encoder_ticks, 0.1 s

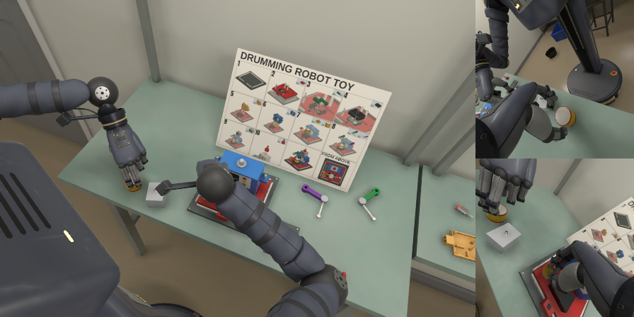R joints 49 21 -58 124 33 -95 43, 443 6 868, 1 0 -100, 85 52 1, 3, tips 15 36 124, 24 57 125, 6 50 124, -10 43 56, -22 42 51. L joints 87 60 -96 106 123 -78 -87, 405 219 864, 0 0 -100, 59 81 1, 59, tips 15 -10 124, 24 -84 126, 7 -84 125, -10 -40 66, -21 -39 60. Torso joints 613. Base. Camera 65 -207 1591, 56 20 -80, 40 -92 5
2603,2292,1388,3457,2426,971,2539,3,15,36,124,24,57,125,6,50,124,-10,43,56,-22,42,51,3041,2733,956,3255,3451,1161,1060,59,15,-10,124,24,-84,126,7,-84,125,-10,-40,66,-21,-39,60,613,0,0,2048

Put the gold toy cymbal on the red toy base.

2599,2293,1385,3455,2422,975,2538,0,17,43,122,22,49,122,6,52,125,-10,44,56,-21,41,51,3041,2733,956,3255,3451,1161,1060,59,15,-10,124,23,-84,125,7,-84,125,-10,-40,66,-21,-39,60,613,0,0,2048
